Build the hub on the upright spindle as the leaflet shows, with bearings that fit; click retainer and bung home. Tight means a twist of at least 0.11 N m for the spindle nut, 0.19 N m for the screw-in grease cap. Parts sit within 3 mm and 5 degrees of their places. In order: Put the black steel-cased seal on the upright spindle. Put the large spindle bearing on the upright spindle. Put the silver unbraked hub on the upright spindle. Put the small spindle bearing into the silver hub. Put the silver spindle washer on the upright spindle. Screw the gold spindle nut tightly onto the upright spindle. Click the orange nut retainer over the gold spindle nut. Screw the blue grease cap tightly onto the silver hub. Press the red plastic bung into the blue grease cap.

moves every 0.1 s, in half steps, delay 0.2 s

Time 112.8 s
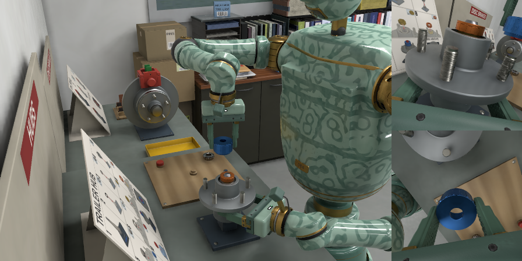C525 R517623480501600501401501485053e491572550 L515646454420503560560500580080e630654435

R502484402498470502500
R502498404498470502500
R502508415498474502500
R502510445498484502500
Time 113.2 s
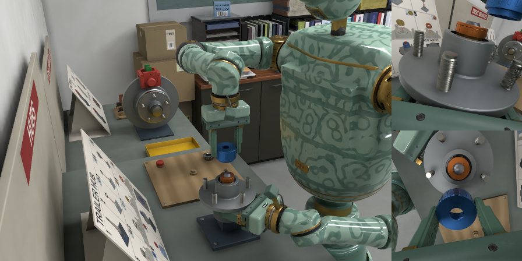C525 R517620459500600501407501463053e497573530 L514645454420503560560500580080e628655437

R499504477498492502500
hold
R500500500
hold
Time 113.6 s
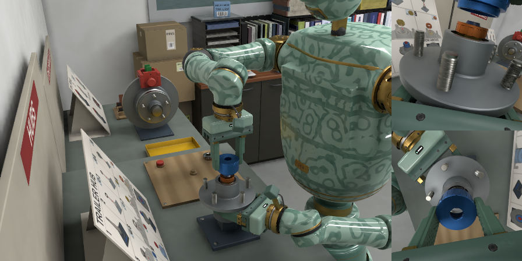C525 R517621454500600500409500458053e500575524 L514645454420503560560500580080e628655437

hold
hold
hold
R500504502 L500498500500500500460
R498508502 L500498500500500500460
